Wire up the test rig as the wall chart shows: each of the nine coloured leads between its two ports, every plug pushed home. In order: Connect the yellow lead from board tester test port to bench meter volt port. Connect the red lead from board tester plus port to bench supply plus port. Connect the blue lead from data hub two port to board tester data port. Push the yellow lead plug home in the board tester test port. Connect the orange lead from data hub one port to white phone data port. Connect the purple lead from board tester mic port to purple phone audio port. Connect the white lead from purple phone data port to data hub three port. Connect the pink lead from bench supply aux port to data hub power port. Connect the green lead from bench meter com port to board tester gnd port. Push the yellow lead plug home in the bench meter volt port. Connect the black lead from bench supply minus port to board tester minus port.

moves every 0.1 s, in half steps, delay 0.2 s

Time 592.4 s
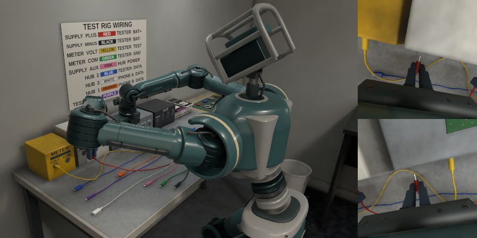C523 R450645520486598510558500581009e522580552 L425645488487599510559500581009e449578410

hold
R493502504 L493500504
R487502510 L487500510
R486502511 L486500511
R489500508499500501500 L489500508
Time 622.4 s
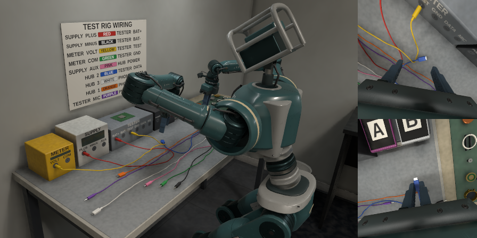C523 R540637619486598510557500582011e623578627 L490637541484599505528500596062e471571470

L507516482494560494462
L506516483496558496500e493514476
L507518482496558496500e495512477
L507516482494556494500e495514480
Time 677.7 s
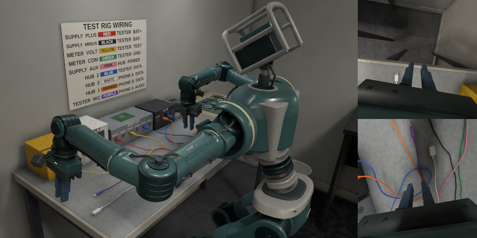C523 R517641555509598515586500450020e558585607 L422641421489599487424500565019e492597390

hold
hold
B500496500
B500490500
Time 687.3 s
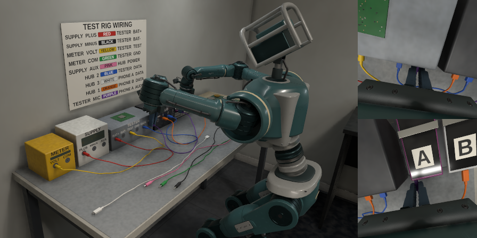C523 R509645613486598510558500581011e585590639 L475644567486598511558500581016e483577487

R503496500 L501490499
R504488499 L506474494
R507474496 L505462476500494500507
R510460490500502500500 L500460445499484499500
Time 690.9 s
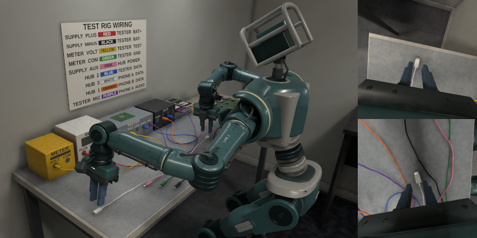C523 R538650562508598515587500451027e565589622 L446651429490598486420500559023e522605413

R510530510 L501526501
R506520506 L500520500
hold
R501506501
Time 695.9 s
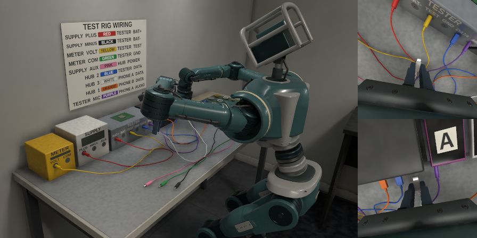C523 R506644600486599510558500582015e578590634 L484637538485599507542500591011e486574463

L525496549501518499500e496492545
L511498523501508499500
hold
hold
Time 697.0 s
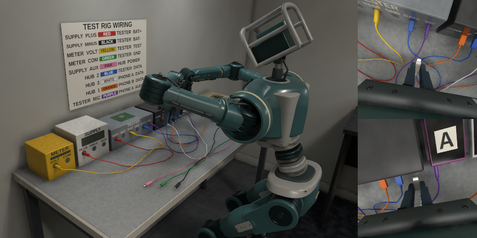C523 R506644600486599510558500582015e578590634 L492636552486598510558500582011e485571474

R493502504
R486502508501502499500
R486502508
R489500508
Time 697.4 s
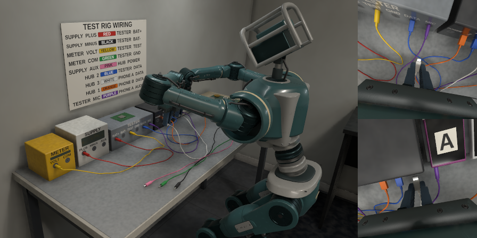C523 R504645601486599510558500581015e577590633 L492636552486598510557500582011e485571474

R489500508
R487500510
R489500508
R490500507500500503500
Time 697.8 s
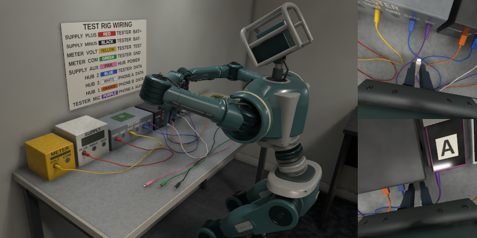C523 R503645602488599510559499581015e576590632 L492636552486598510558500582011e485571474

hold
hold
R489502508
R484502512
R480502514
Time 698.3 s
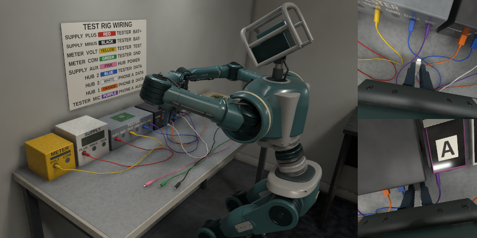C523 R502645602488599509558500581015e576590632 L492636552486598510558500582011e485571474

R481500512
R483500511
R486502511
R491502505
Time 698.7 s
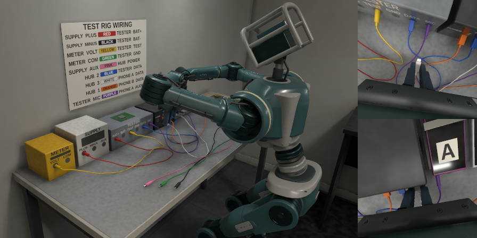C523 R501645603489599509558499581015e575591632 L492636552486598510558500582011e485571474

R500502500
R501502499
hold
hold
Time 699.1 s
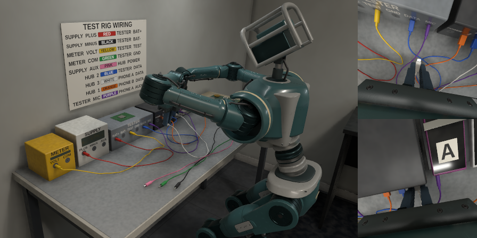C523 R501645603487599510558500581015e576590633 L492636552486598510557500582011e484571474

hold
R501500499500500500510
R501500499500500500509
hold
hold
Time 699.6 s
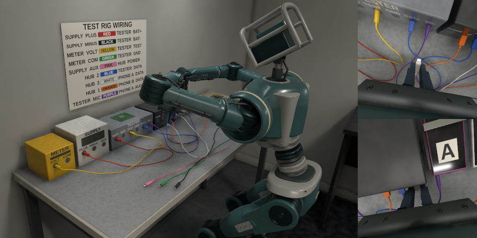C523 R501645603486598510558500581020e576590633 L492636552486598510557500582011e485571474

R500498500
R503484497
R511468497500502500497 L500500503
R534460512500508500500 L507500516
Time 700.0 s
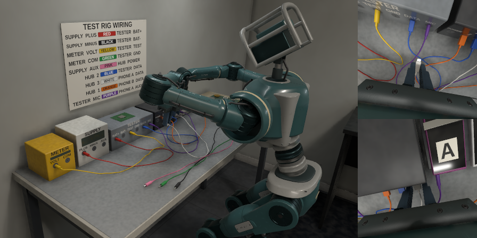C523 R502643603486599510558500581024e576590633 L492636552486598510557500582011e485571474

R557462534500518500500 L518500536
R580480557499528499500 L533500569
R593498571499534499500 L543500594
R600506578500536500500e602500549 L553502610e519490618
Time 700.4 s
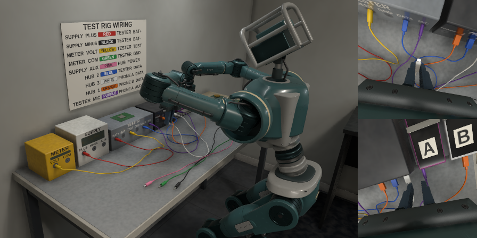C523 R513636609487599512568500573021e586586639 L495636560486598510557500582011e485571483

R602508580500536500500e607500542 L556500616e530492621
R602506580500536500500 L556500616e539500618
R602506580500538497500 L556502618501502499500e547508615
R602506580500538497500 L556502618
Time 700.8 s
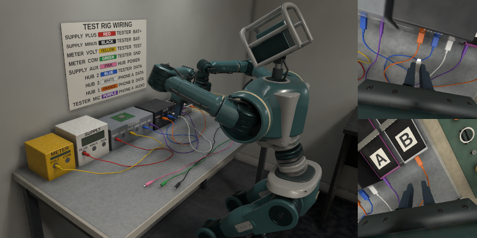C523 R535637626490598515585501552021e609587649 L507636585486599509557501582011e491569510

R600506578500536500500 L552502614
R600508578500536500500 L536514598
R600506578499538499500 L516526577
R599506577499538499500 L495532547
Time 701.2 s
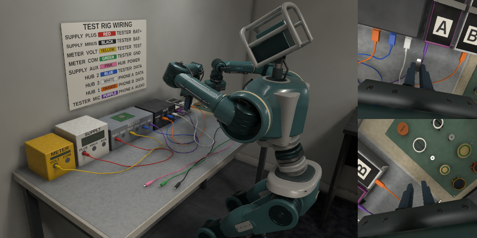C523 R557639644495598517596501527021e633590650 L517638609486599509558500581011e504574532

R599506577500536500500 L484530524
R600506578501536499500 L487518510
R600506578501536499500 L494506503501500501500
R596506574500536500500
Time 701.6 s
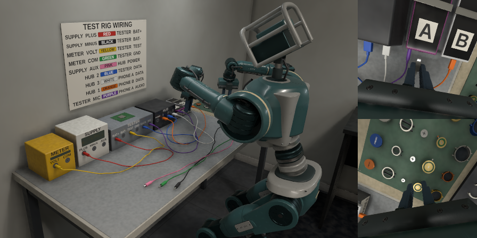C523 R579640661500599517600500499021e654593646 L516644616486599510558500581011e507579537

R586504567500532500500
R564504549501524499500 L497500500
R540502530501514499500
R518500516500506500500
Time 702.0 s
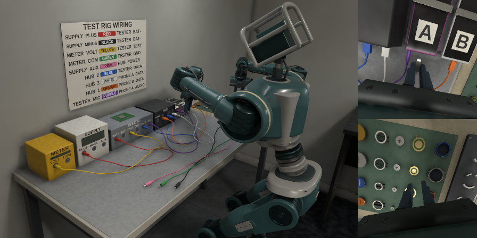C523 R597641675504598517597500476021e665595640 L516644616486598510558500581011e507579537

R506500506
hold
hold
hold
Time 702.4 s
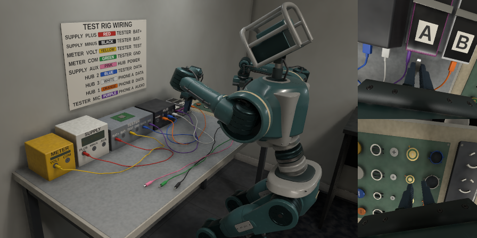C523 R600641677505599517596500473021e667595639 L516644616486598510558500581011e507579537

hold
R497500500
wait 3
L494500503
L489502508
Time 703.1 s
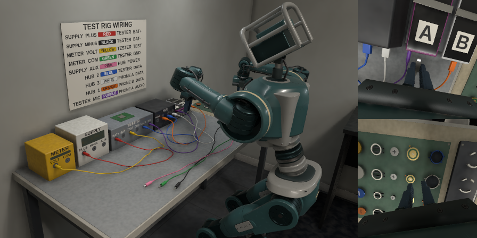C523 R599641677505598517596500473021e666595639 L516644616486598510558500581011e507579537

L487502510
L489500508
L489500508
L486500511
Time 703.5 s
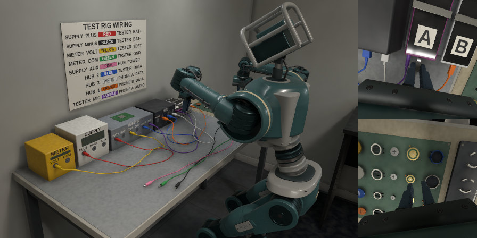C523 R599641677505598517596500473021e666595639 L513644617486598510558500581011e508580538

L486500508
L487500507
hold
hold
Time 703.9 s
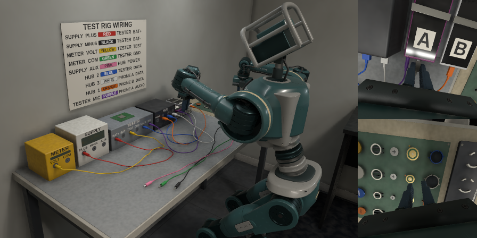C523 R600641677505598517596500473021e666595639 L513644618487599509558500581011e509581539

L483500511
L477500514
hold
hold
L491502503
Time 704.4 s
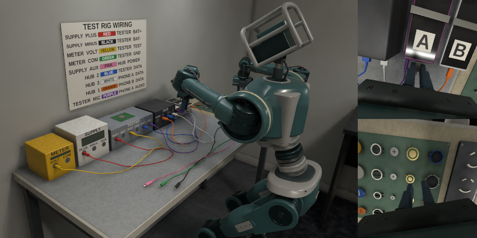C523 R600641677504598517596500473021e666595639 L512644619488599509559500581011e509582540

L500502497
L501500496
hold
hold
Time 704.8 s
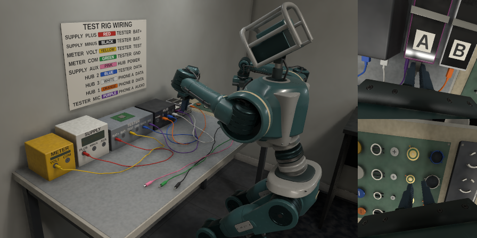C523 R599641677505598517596500473021e666595639 L512644619486598511558499581011e508581539

L500500497497500500510
L500500497497500500506
hold
hold
L501498499
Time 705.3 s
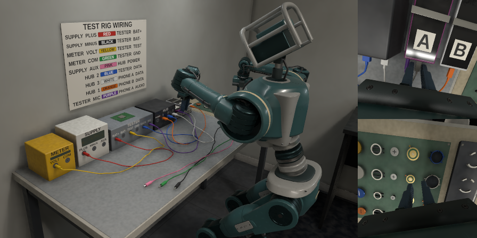C523 R599641677505598517596500473021e666595639 L512644618486599510558500581017e509581539

L503484497
L506468492500496500504
L506460472500484500500
L504460449500470500500
L497474428501454499500
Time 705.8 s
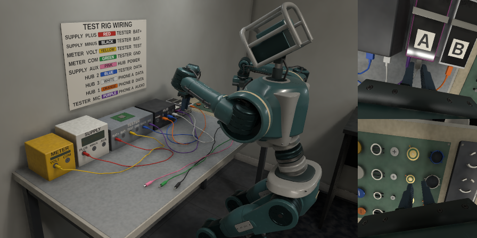C523 R599641677505598517596500473021e666595639 L513639617485598509556500583021e507577537

L490492415499442499500
L486502411499438499500e469468444
L486502411499436499500
L488502409499436499500
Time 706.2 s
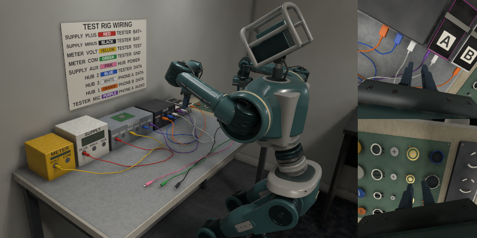C523 R599641677505598517596500473021e666595639 L512635601483598504523500597021e500569525

L488502409499438499500
L489502411499438499500
L489502411499438499500
L489502411497438500500
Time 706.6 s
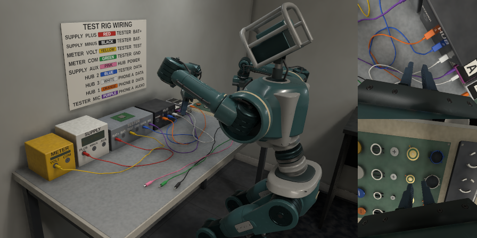C523 R599641677505599517596500473021e666595639 L509635581483599497477499597021e494564512

L490502412497436500500e486482436
L490506412499438499500e489484433
L492512419499442499500
L494522448500462500500
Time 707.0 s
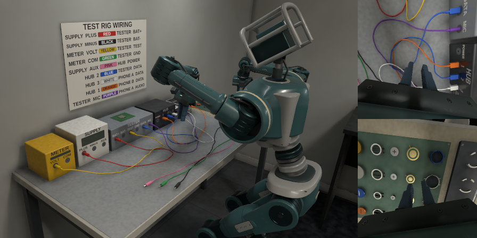C523 R599641677505599517596500473021e666595639 L507636562487598489435500576021e490561497

L498528477500484500500
L500520494
hold
L500500500
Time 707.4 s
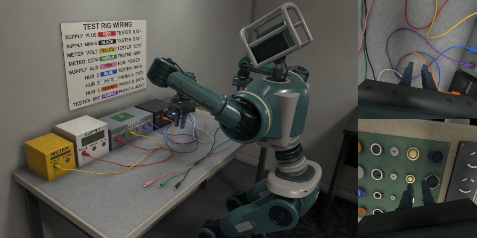C523 R599641677505598517596500473021e666595639 L506640552490599486419500559021e489562492

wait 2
B499502500
B498506500
B497510500
B496513500
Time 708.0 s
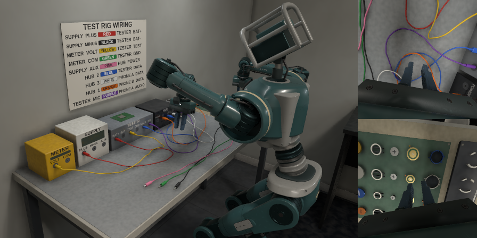C523 R599641676505599517596500473021e666595638 L506641552490599486419500559021e488562491

B494516500
B493520500
L500500500 B491524500
B490527500
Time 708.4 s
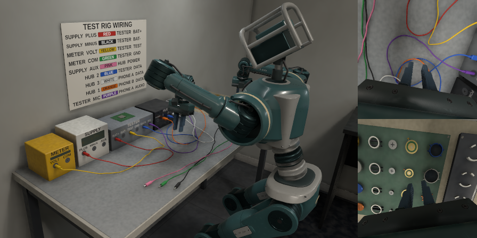C523 R597641669505599517596500473021e664595631 L504641544490599486419500559021e486562484

B490529500
B489531500
B488533500
B488535499
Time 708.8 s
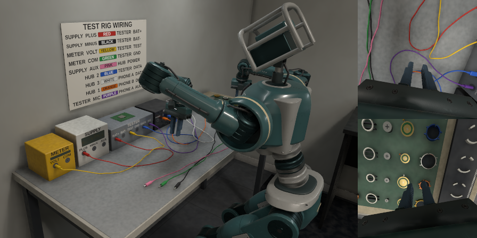C523 R594641658505598517596500473021e660595619 L500641533490599486419500559021e482562472

B487537499
B487538500
B486538500
B486538500
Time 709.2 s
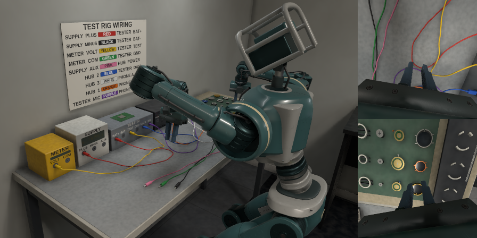C523 R588641640505598517596500473021e655595602 L495641515490599486419500559021e478562456

B486539500
B487538500
B487537500
B487536500
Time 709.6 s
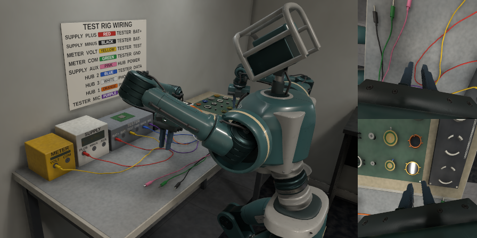C523 R584641625505598517596500473021e650595585 L491641500490599486419500559021e472562439

L500500500 B488534500
B489532500
B490530500
B490528499
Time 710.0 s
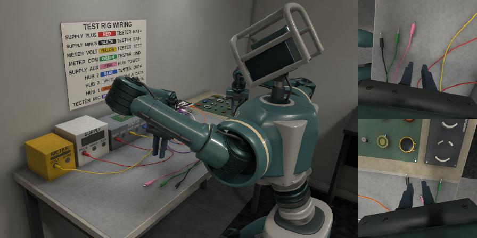C523 R579641609505598517596500473021e646595570 L486641485490599487419500559021e468562423

B491525499
B492521500
B494517500
B495514500
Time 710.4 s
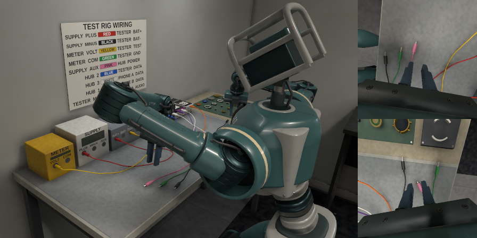C523 R576641598505598517596500473021e642595559 L482641473490599486419500559021e464562412

B496511500
B498507500
hold
hold
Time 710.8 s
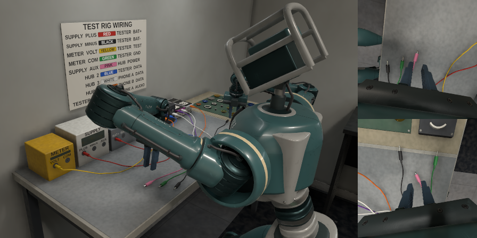C523 R574641592505598517596500473021e641595554 L480641467490599486419500559021e463562407

hold
hold
R501512501500494500500 L500512497500502500500
R503526506500486500500 L500526494500504500500
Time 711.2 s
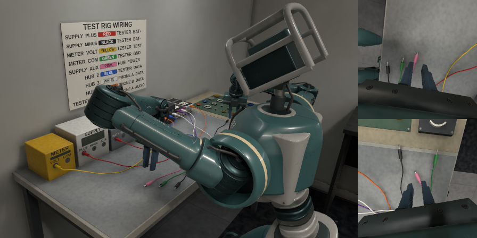C523 R574641592505598517596500473021e641595554 L480641467490599486419500559021e463562407

R504542510500478500500 L500542492500506500500
R504550510500474500500 L500552492500508500500
R504548507500480500500 L499550493
R501538504500488500500 L500538497
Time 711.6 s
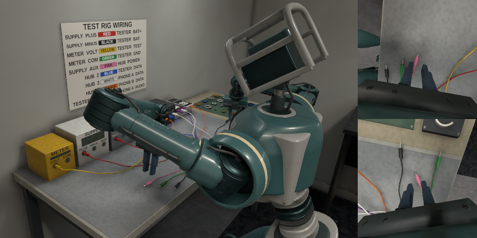C523 R575648593503599517599500485021e642596553 L480647466489599487422500562021e461566408

R501530501 L500530500
R500524500 L500524500
R500514500 L500514500
hold
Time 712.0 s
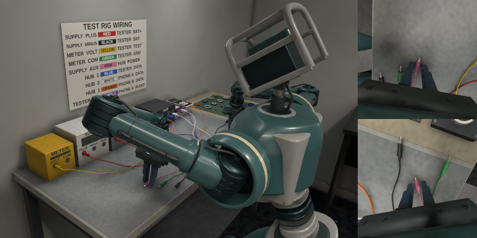C523 R575656594501599517600500493021e643596553 L480656465489599487422500563021e460570410

hold
R500504500500500500479 L500504500500502500479
R500502500 L500502500
hold
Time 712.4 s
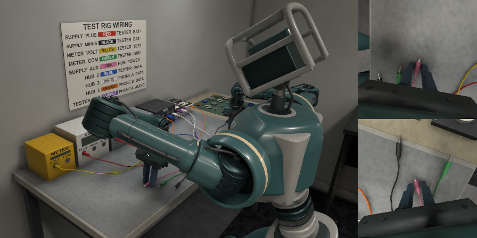C523 R576656594502598517600499493016e643596553 L480656465489599487423500564021e460570410

hold
hold
R497498500 L499498501
R497484500 L499486501
R497466500 L499468501
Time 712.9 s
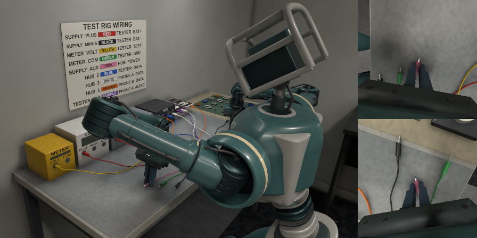C523 R575656594502598517600500493009e643596553 L480656465489599487423500564009e460570410

R493444501500498500500 L496446504500504500500e509470486
R479432501500494500500 L488434511500512500500e512466489
R441444505500484500500 L474444525499530501500
R405468508500474500500 L460464539499544501500
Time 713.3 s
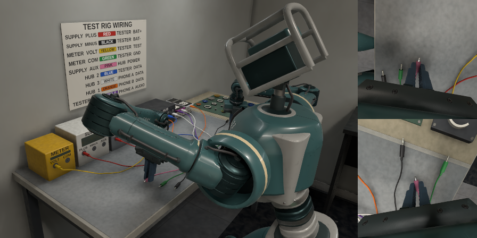C523 R574647594501598517600500494009e641595554 L480647466489599488425500566009e462565407

R385486508500468500500 L451482550500554500500
R378492503500466500500 L447490554500558500500
R379494492503464500500e402490528 L447494554500560500500
R379494481503460500500e405486519 L447494554501562501500
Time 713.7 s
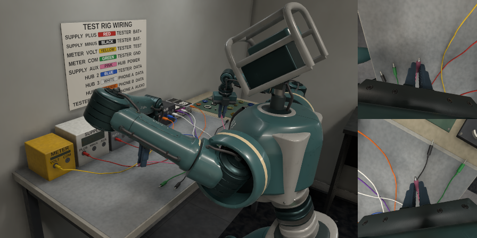C523 R553641595498599516599500514009e622594562 L471640475485599491451500587009e462566410

R380492468501456501500 L447494554501562501500
R383492457500454500500 L448494556501562501500
R388492447500454500500 L448494556500562500500e501516527
R391494441501454501500 L449496554500562500500e502516528
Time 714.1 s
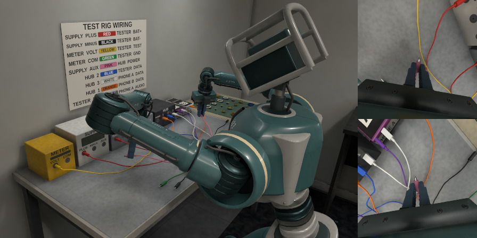C523 R527640590493599516590500543009e601592566 L459639487483599499494500600009e461570415

R394492439500454503500 L449494554501560501500e504518530
R399496442499456501500 L449498554501558501500
R413508459500464500500 L450510549501548501500
R431524480501476501500 L455524543501536501500
